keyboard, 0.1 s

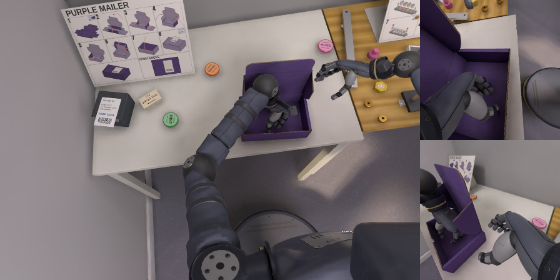R 319 822 474, -55 77 -33, -50 1 87, 66, tips 15 6 124, 21 87 125, 4 87 125, -13 88 122, -27 89 109. L 152 923 379, -20 88 -42, -75 -42 -52, 32, tips 15 -24 124, 21 -70 126, 4 -71 126, -13 -72 121, -27 -73 109. Base. Camera 1772, -8 94 34, 100 8 0

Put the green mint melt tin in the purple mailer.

L> z7 ring 0 2 1
